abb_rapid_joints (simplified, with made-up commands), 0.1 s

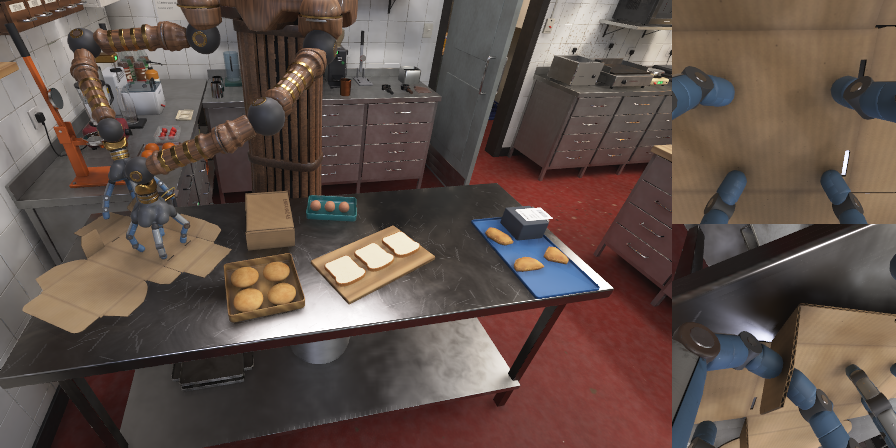R joints 72 89 -125 118 71 -38 -3, 562 -316 939, 22 31 -92, 54 75 38, 2, tips 0 -15 163, 116 0 177, 2 7 160, -115 0 177. L joints 1 76 -107 67 83 -69 18, 691 -135 901, 0 0 -100, -62 78 -1, 111, tips 0 65 178, 65 -2 179, 0 -66 179, -65 0 179. Torso joints 476. Base. Camera 1481 674 1723, -78 -19 -59, -27 96 4
T_ROB_R: MoveAbsJ [72.1,88.6,-125.3,118.2,71.5,-37.6,-3.1], v10, fine, tool0;
T_ROB_R: g_MoveTo 2.3;
T_ROB_R: Set_thumb [0.0,-14.9,163.4];
T_ROB_R: Set_index [115.6,-0.1,176.9];
T_ROB_R: Set_middle [2.4,6.9,160.0];
T_ROB_R: Set_ring [-114.9,0.1,177.0];
T_ROB_L: MoveAbsJ [1.4,76.4,-107.3,67.3,83.4,-68.7,17.9], v10, fine, tool0;
T_ROB_L: g_MoveTo 111.0;
T_ROB_L: Set_thumb [0.0,64.7,178.5];
T_ROB_L: Set_index [65.3,-2.3,178.7];
T_ROB_L: Set_middle [0.0,-65.9,178.9];
T_ROB_L: Set_ring [-64.7,-0.1,178.7];
Set_torso [475.5];
Set_base [0.0,0.0,0.0];

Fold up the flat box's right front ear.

T_ROB_R: MoveAbsJ [77.1,87.6,-125.1,121.4,69.2,-34.4,-3.0], v200, fine, tool0;
T_ROB_R: g_MoveTo 1.9;
T_ROB_R: Set_thumb [0.0,-13.4,161.2];
T_ROB_R: Set_index [115.5,-0.1,176.9];
T_ROB_R: Set_middle [1.4,6.9,159.0];
T_ROB_R: Set_ring [-114.3,0.1,177.5];
T_ROB_L: MoveAbsJ [0.7,75.2,-108.1,65.9,82.7,-67.7,17.6], v100, fine, tool0;
T_ROB_L: g_MoveTo 110.4;
T_ROB_L: Set_thumb [0.0,64.7,178.1];
T_ROB_L: Set_index [64.3,-3.3,180.7];
T_ROB_L: Set_middle [0.1,-64.9,178.9];
T_ROB_L: Set_ring [-60.3,-3.4,180.6];
Set_torso [474.1];
